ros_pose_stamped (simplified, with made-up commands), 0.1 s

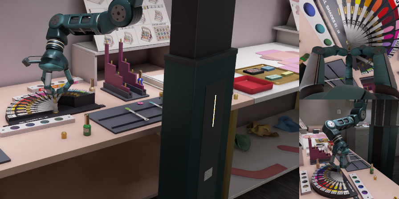R 379 145 78, 0 1 -100, 47 -88 -1, 11, tips 0 -13 136, 12 7 136, -12 7 136. Base. Camera -746 1039 564, 58 -74 -33, -78 -63 4
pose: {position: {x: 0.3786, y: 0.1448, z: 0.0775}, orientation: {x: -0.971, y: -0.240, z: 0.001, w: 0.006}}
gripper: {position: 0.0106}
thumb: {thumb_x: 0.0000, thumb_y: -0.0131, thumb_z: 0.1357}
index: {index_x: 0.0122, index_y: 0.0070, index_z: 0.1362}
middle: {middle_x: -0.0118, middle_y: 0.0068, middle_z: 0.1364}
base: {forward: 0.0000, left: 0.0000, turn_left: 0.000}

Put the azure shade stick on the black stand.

pose: {position: {x: 0.3785, y: 0.1449, z: 0.0660}, orientation: {x: -0.971, y: -0.240, z: 0.000, w: 0.012}}
gripper: {position: 0.0000}
thumb: {thumb_x: 0.0000, thumb_y: -0.0121, thumb_z: 0.1352}
index: {index_x: 0.0072, index_y: 0.0050, index_z: 0.1332}
middle: {middle_x: -0.0068, middle_y: 0.0053, middle_z: 0.1334}
base: {forward: 0.0001, left: 0.0000, turn_left: 0.000}
